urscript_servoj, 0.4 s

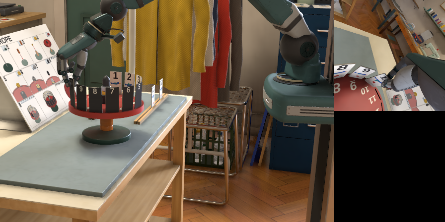R joints -18 36 81 23 -11, 707 221 179, 8 -9 -99, 89 45 3, 0, tips 16 41 125, 16 55 126, 7 44 69. Torso joints 600. Camera 363 1689 541, 5 -96 -28, -100 -6 2
servoj([-0.3171, 0.6368, 1.4143, 0.4024, -0.1931])
rq_move(255)
set_thumb([0.016, 0.041, 0.125])
set_index([0.016, 0.055, 0.126])
set_middle([0.007, 0.044, 0.069])
set_torso([0.600])

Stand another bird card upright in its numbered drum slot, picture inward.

servoj([-0.3162, 0.6386, 1.4182, 0.3969, -0.1937])
rq_move(254)
set_thumb([0.017, 0.046, 0.124])
set_index([0.017, 0.049, 0.124])
set_middle([0.006, 0.044, 0.069])
